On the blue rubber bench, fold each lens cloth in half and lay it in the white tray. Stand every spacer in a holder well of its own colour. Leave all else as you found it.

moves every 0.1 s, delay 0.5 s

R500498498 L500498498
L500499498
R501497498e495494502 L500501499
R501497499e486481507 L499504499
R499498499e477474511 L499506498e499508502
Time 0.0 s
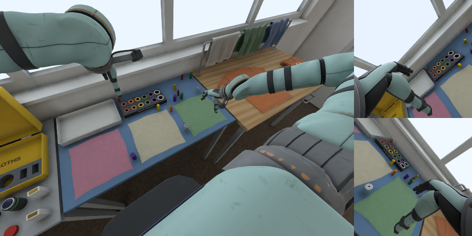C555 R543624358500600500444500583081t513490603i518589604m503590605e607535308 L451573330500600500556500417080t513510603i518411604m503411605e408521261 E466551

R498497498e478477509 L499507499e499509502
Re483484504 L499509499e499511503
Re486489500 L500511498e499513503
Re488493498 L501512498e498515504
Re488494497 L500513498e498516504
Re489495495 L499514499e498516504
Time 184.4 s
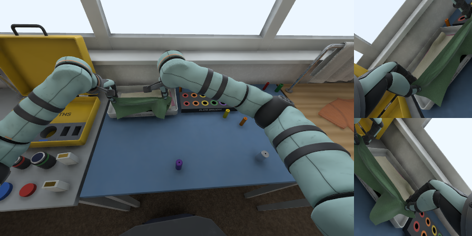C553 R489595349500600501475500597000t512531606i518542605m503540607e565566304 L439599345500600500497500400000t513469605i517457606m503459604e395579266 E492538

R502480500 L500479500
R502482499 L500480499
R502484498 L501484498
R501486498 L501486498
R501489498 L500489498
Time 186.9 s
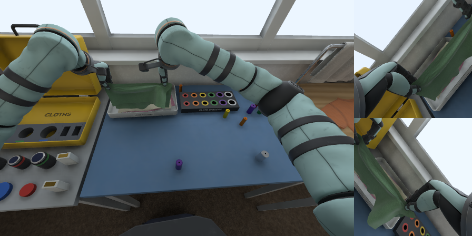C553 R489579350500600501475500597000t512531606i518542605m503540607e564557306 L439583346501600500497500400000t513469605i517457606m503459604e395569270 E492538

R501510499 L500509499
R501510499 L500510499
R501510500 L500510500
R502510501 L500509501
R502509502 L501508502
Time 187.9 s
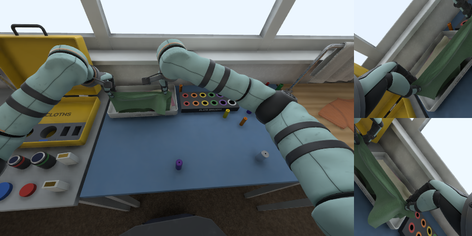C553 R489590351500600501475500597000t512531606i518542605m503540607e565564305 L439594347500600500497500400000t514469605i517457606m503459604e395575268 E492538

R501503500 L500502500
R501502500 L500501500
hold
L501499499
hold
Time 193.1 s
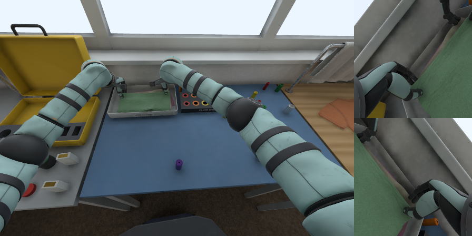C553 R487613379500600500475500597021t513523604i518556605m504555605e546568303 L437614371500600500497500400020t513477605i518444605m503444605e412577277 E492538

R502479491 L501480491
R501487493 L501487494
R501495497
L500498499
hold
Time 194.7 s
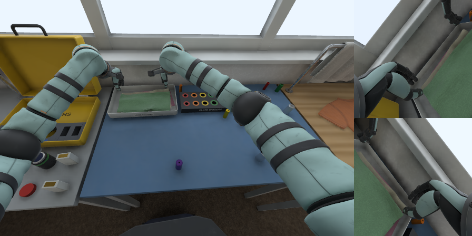C553 R488601377500600501475500597021t513523604i518555605m504555605e550564305 L437602369500600500498500400020t513477605i518445605m503444605e409574278 E492538

R502506498500501500500 L500482480
R502507498 L500483473
R501507498500501501500 L500486466
R501508498 L500491459
R502508498500502500500 L500493456499501500500
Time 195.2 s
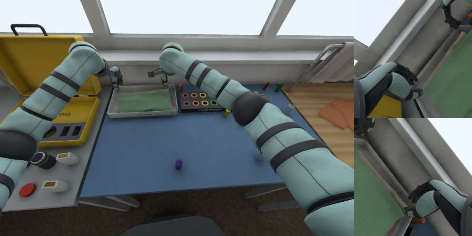C553 R488603377500600500476500597021t513523604i518556605m504555605e550565304 L437597366500600500497500400020t513477605i518445605m503444605e406573277 E492538

R502507499 L500494454
R502507499500501500500 L500495453
R502506499500501500500 L501496453
R502506500 L501496454
R501506500500501500500 L500495454
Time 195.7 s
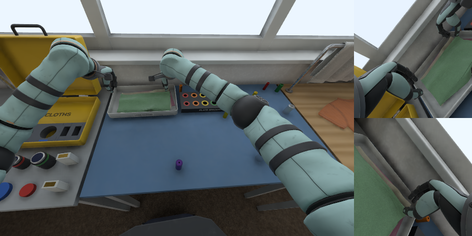C553 R488608377500600500478500597021t513523604i518556605m504555605e550568304 L437591349500600501497501400020t513477605i518445605m503444605e395575267 E492538

R501505500 L500495457e483493479
R501503500500501500500 L501495461e486494482
R501503500 L501496465e488492484
R501503500 L501497469e490492485
R501502500501501500500 L501496474
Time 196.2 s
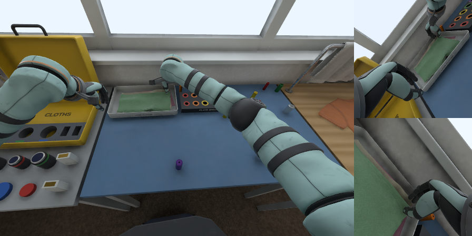C553 R489613377500600500480500598021t513523604i518556605m504555605e548569303 L437589324500600501497501400020t513477605i518445605m503444605e382572254 E492538

R501501500 L501497478
R501501499 L501498483
R501500499 L501497488
L501497493
hold
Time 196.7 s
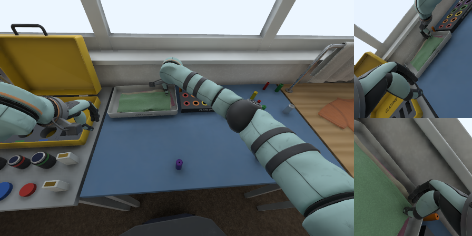C553 R489616378500600500481500598021t513523604i518556605m504555605e547570303 L437588304500600501497501400020t513477605i518445605m503444605e375568244 E492538

hold
hold
hold
hold
L501499500
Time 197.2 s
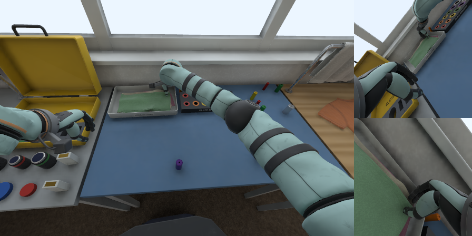C553 R488617379501600500482500598021t513523604i518555605m504555605e546570303 L437587298500600500497500400020t513477605i518445605m503444605e373565241 E492538

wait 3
R501489498t500495500i500505500m500505500
R502479499500501500500
R507474501
R513474503500501500500
R521483505500502501500e513491504
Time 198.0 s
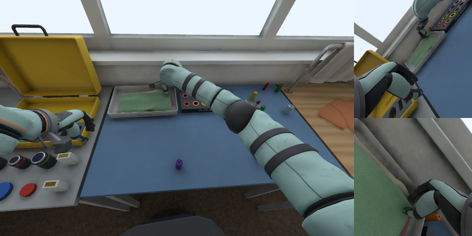C553 R489617379500600500482500598021t513523604i518555605m504555605e546570303 L437587298500600500497500400020t513477605i518445605m503444605e373565241 E492538

R528493508
R530497510500501500500
R529498509
R524498506500501500500
R517498504
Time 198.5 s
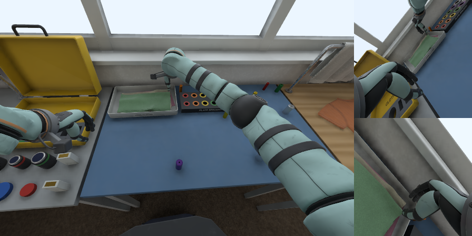C553 R494606381500600500484500599030t513518604i518560605m504560605e551566305 L437587298500600500497500400020t513477605i518445605m503444605e373565241 E492538

R508498501
hold
R501499499
hold
R501499499
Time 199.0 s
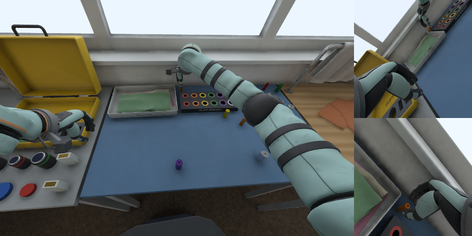C553 R507606386500600500486500599030t513518604i518560605m504560605e559565305 L437587298500600500497500400020t513477605i518445605m503444605e373565241 E492538

R501503500
R500509501
R500512501
R500513500
R501510499
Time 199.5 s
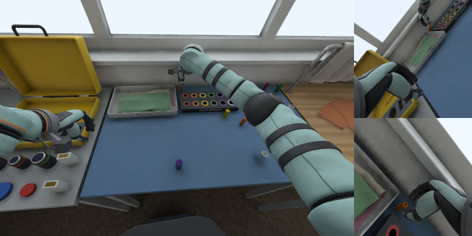C553 R507606386500600500486500599030t513518604i518560605m504560605e559565305 L437587298500600500497500400020t513477605i518445605m503444605e373565241 E492538

R501506499
R501502499
hold
hold
Rt500503500i500497500m500498500
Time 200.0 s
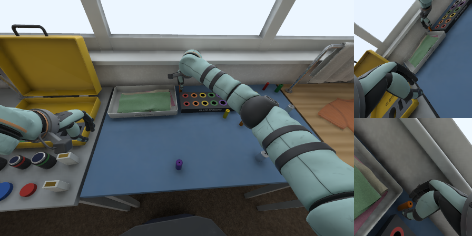C553 R507613387500600500486500599030t513518604i518560605m504560605e556568304 L437587298500600500497500400020t513477605i518445605m503444605e373565241 E492538

Rt500505500i500495500m500495500
Ri500495500
Rt500504500i500495500m500495500
Rt500503500i500495500m500495500
Rt500503500i500495500m500495500
Rt500503500i500495500m500495500
Rt500504500i500494500m500495500
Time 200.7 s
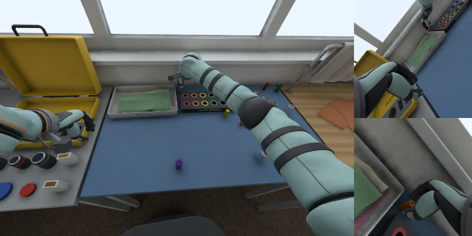C553 R507614387500600500486500599024t513521604i518557605m504558605e556568304 L437587298500600500497500400020t513477605i518445605m503444605e373565241 E492538

Rt500504500i500494500m500495500
Rt500499500i500499500m500495500
Rt500502500i500497499m500499500
Rt501507498i499495498m500499499
Rt501512497i499493498
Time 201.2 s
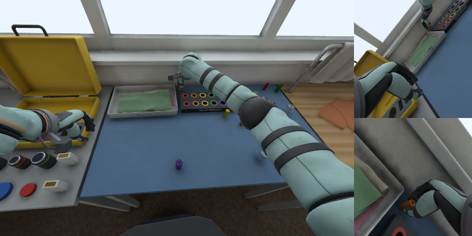C553 R507614387500600500486500599013t513525604i518551606m504550605e556568304 L437587298500600500497500400020t513477605i518445605m503444605e373565241 E492538

Rt501510497i499494498
Ri500493498m500497499
hold
hold
R501494498t501509498
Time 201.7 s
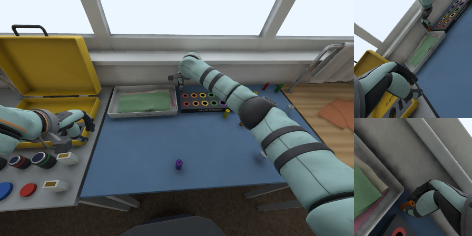C553 R507614387500600500486500599010t513525605i518548606m503548605e556568304 L437587298500600500497500400020t513477605i518445605m503444605e373565241 E492538

R501488497i499493497
R501481497
R502476496t501510497
R508477492
R514482488t501511497m500497498
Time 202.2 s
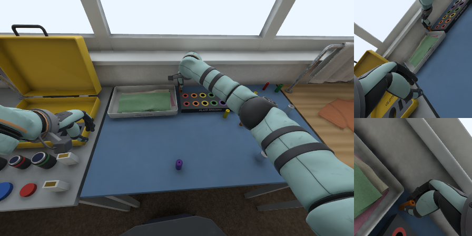C553 R507613387500600500486500599009t513526604i519548606m503548605e556568304 L437587298500600500497500400020t513477605i518445605m503444605e373565241 E492538

R519489486i499492497
R522495484t502512497
R524499482e529503495
R523500483
R519501486
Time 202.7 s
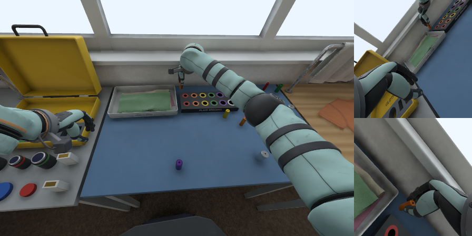C553 R509604385500600500486500599009t512526604i519548606m503548605e563566305 L437587298500600500497500400020t513477605i518445605m503444605e373565241 E492538

R515503489
R509506493
R504506496
R502504498
hold
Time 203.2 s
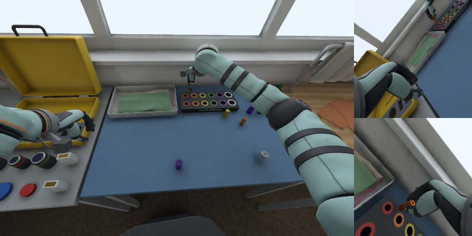C553 R520602377500600501486499599009t512527605i519548606m503548605e579568302 L437587298500600500497500400020t513477605i518445605m503444605e373565241 E492538

hold
hold
hold
R500498499
R500498500
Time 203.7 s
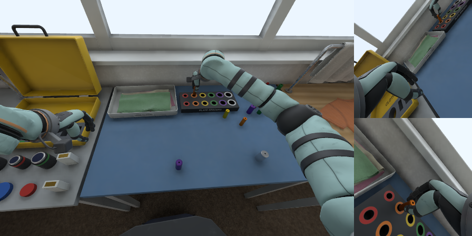C553 R524606375500600500486500599009t512527605i519548606m503548605e582570300 L437587298500600500497500400020t513477605i518445605m503444605e373565241 E492538

hold
R500498499
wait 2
R500500499
R500501499
R500503499
R500504499
R501506499
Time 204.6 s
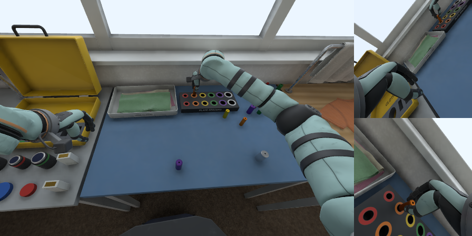C553 R524605375500600500486500599009t512527605i519548606m503548605e582570300 L437587298500600500497500400020t513477605i518445605m503444605e373565241 E492538

R501507498
R501507498
R500505499
R500503499
R501502499
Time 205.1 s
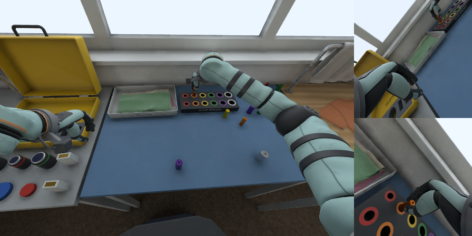C553 R524608375500600500486500599009t512527605i519548606m503548605e581571300 L437587298500600500497500400020t513477605i518445605m503444605e373565241 E492538

hold
hold
R500499499t502509497i499493498m501497499
Rt500503499i500498499m500499499
Rt500499500i500501500m500501500
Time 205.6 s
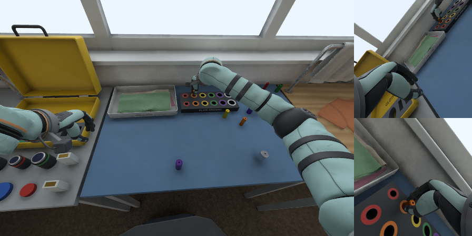C553 R524612375500600500486500599009t512527605i519548606m503548605e581573299 L437587298500600500497500400020t513477605i518445605m503444605e373565241 E492538

Rt500499500i500501500
Rt500498500i500502500m500502500
Rt500498500i500503500m500503500
Rt500495500i500507500m500508500
Rt500494500i500509500m500509500
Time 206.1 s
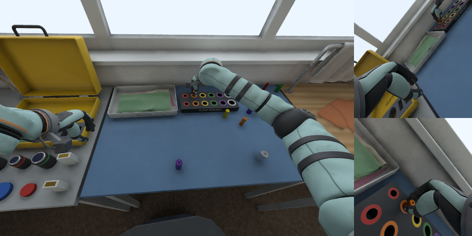C553 R524612375500600500486500599010t512526605i519548606m503548605e581573300 L437588298500600500497500400020t513477605i518445605m503444605e373566241 E492538

Rt500497500i499507500
hold
hold
hold
hold
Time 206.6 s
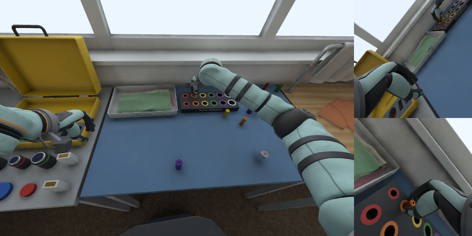C553 R524612375500600500486500599019t512522605i519553606m503553605e581573299 L437587298500600500497500400020t513477605i518445605m503444605e373565241 E492538

hold
R501492499t500495500i500504500m500505501
R501486498t500493500i500507500m500507501
R501480497m500507500
R503477495
R511483485500499500500
R519490474500497500500
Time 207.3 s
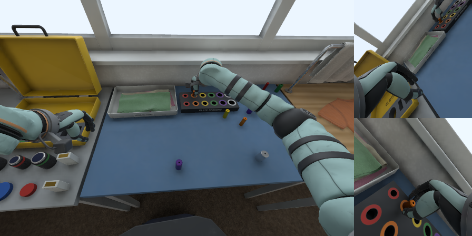C553 R524612375500600500486500599027t512520605i518559606m503559605e581572300 L437587298500600500497500400020t513477605i518445605m503444605e373565241 E492538

R526495465500493500500
R529498460499489500500
R530499459499487500500
R530499459499487500500
R529499458499487500500
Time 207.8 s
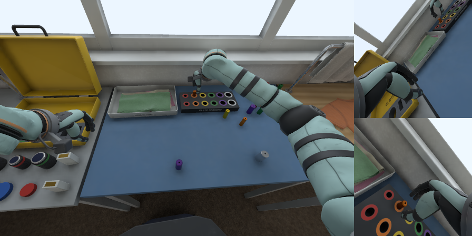C553 R527603370500600501484499599040t512513605i518566606m503566605e589569297 L437588298500600500497500400020t513477605i518445605m503444605e373565241 E492538

R529499458499487500500
R530499458499487500500
R531499458499487500500
R530499459499487500500
R530499459499487500500e520451458
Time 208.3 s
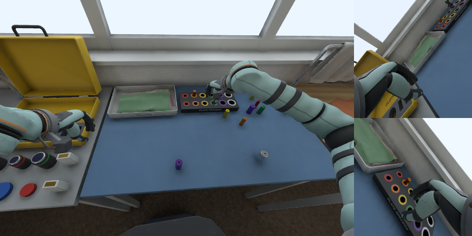C553 R542602349500600501464499593041t512513605i518566606m503566605e613566281 L437587298500600500497500400020t513477605i518445605m503444605e372566241 E492538

R530499458499487500500e509433460
R528499457499487500500e492416468
R526499459499487500500e479420477
R527497463500490500500
R527498467500495500500 L500499499
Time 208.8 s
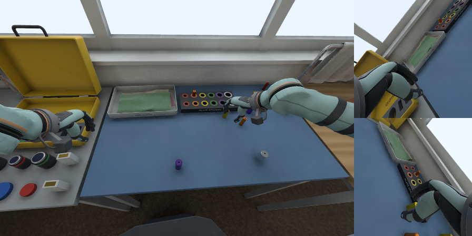C553 R559602327500600501442499582041t512513605i518566606m503566605e629547257 L437588298500600500497500400020t513477605i518445605m503444605e372566241 E492538

R525499470
R520506475
R513514482
R507518491
R502518497
